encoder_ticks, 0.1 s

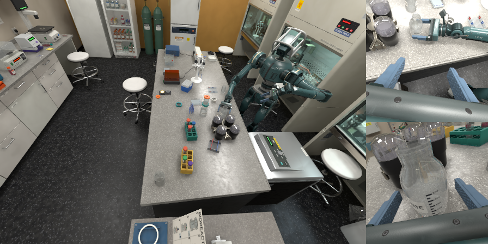R joints 44 7 -52 54 -132 6 -10, 686 28 952, 79 57 -24, 58 -81 -1, 100. L joints 109 73 -101 116 -71 51 -16, 472 214 1183, 41 -57 -71, -82 -58 -1, 80. Torso joints 498. Base. Camera 1712 715 1989, -41 -55 -73, -84 54 7
2544,2124,1454,2662,541,2116,1934,100,3288,2884,904,3371,1237,2625,1867,80,498,0,0,2048

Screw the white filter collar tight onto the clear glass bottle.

2584,2115,1394,2608,590,2081,1941,100,3288,2884,904,3371,1237,2625,1867,80,498,0,0,2048
